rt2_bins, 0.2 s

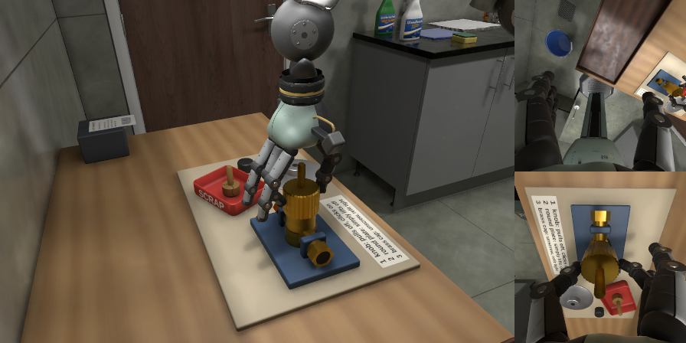R 425 -418 117, 0 0 -100, 95 -31 0, 52, tips 0 -36 145, 23 77 145, 0 34 147, -23 80 145. L 557 -11 392, 0 0 -100, 0 -100 0, 126, tips 0 76 145, 23 -74 147, 0 -74 147, -23 -74 147. Camera 794 -105 428, -58 -65 -50, -72 69 -5

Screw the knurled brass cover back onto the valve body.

0 128 128 128 129 127 119 151 128 128 128 128 128 128 128 129 128 128 128 128 128 128 128 128 128 128 0 128 128 128 128 128 128 128 128 128 128 128 128
